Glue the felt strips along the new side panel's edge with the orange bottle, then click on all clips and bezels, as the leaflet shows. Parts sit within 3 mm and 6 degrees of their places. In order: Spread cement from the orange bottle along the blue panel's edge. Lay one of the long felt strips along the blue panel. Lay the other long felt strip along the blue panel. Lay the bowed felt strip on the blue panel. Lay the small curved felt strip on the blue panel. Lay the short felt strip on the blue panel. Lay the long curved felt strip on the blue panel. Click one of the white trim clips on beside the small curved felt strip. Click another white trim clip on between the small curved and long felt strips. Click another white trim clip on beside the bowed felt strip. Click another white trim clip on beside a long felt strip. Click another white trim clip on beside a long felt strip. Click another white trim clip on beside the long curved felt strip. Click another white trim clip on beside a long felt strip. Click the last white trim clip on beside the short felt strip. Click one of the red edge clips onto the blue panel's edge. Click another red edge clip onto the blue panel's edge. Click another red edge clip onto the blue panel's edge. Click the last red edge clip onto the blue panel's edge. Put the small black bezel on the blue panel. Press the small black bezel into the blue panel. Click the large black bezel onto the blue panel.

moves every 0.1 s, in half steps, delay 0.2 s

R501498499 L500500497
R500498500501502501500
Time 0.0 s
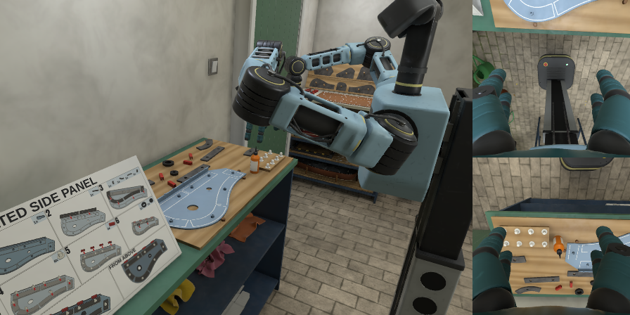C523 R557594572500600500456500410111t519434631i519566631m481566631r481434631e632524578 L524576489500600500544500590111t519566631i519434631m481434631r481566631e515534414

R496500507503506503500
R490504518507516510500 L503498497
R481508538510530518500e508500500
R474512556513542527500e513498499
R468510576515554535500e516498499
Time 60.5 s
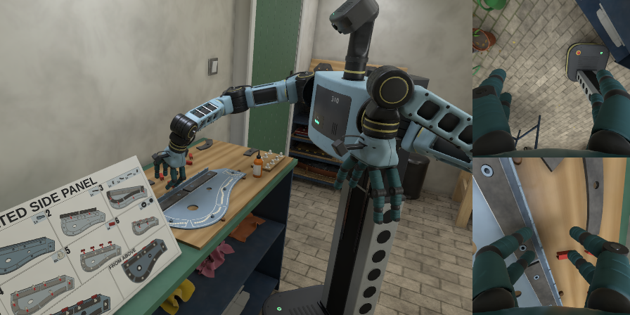C523 R447634522470594514434469568046t519469631i519531631m481531631r481469631e505574575 L569579398500600500471500596111t519566631i519434631m481434631r481566631e637558394

R533500661474582499500
R531502659476582499500
R531504653478580497500
R529504649480578497500
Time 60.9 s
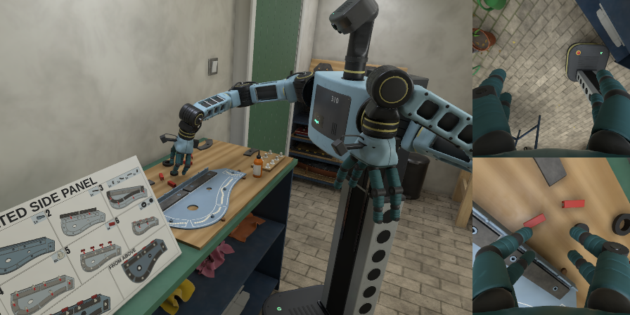C523 R452634550475596511475483595046t519469631i519531631m481531631r481469631e513574601 L569579399500600500471500596111t519566631i519434631m481434631r481566631e637558394

R529504649480578497500
R531504653482580497500
R533504655482580497500
R531502657484582496500
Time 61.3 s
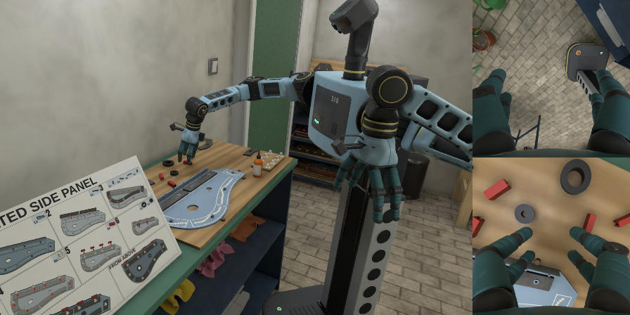C523 R457635577481598509522496597046t519469631i519531631m481532631r481469631e525570617 L569579399500600500471500596111t519566631i519434631m481434631r481566631e637558394

R531504659484582494500
R531506659486584494500
R531506657488582494500
R531506655490582494500
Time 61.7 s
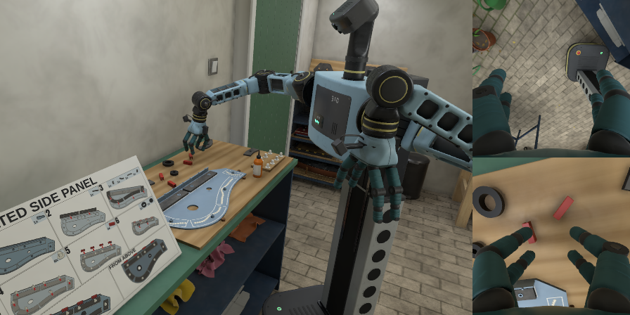C523 R463636604488599506566504575046t519469631i519531631m481532631r481469631e537564627 L569579399500600500471500596111t519566631i519434631m481434631r481566631e637558394

R531506649490580492500
R530508645492578492500
R530510643494576492500
R528512639496574494500
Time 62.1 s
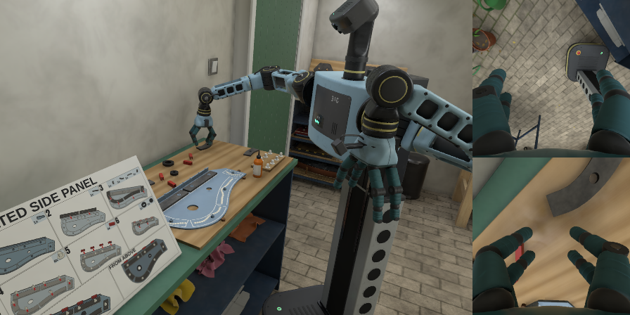C523 R468638631494600503594505533046t519469631i519531631m481532631r481469631e544560631 L569579399500600500471500596111t519566631i519434631m481434631r481566631e637558394

R523512609496558494500
R516512572498538496500
R509506536500520498500
hold
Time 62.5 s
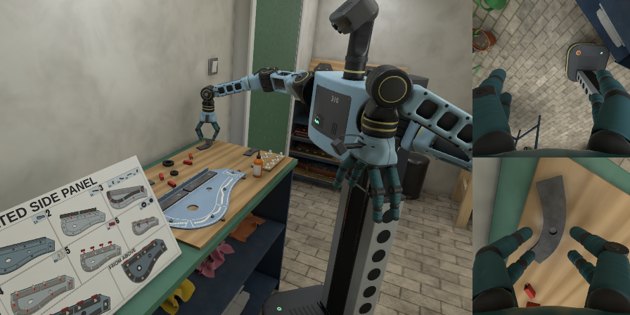C523 R472640654499600500600501492046t519469631i519531631m481532631r481469631e542562630 L569579399500600500471500596111t519566631i519434631m481434631r481566631e637558394

hold
hold
hold
hold
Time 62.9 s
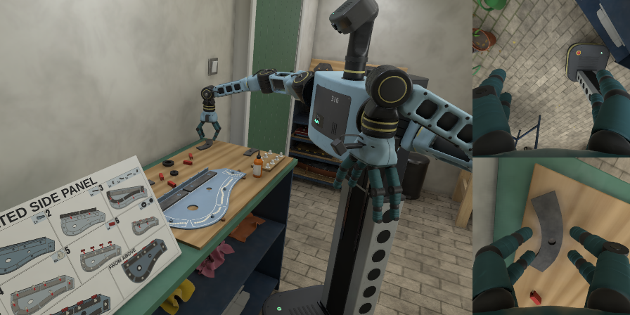C523 R473641657500600500599500486046t519469631i519531631m481532631r481469631e541563629 L569579399500600500471500596111t519566631i519434631m481434631r481566631e637558394

R502512498500498500500
R502528498
R502540498
R502540498502498500500
R502528498
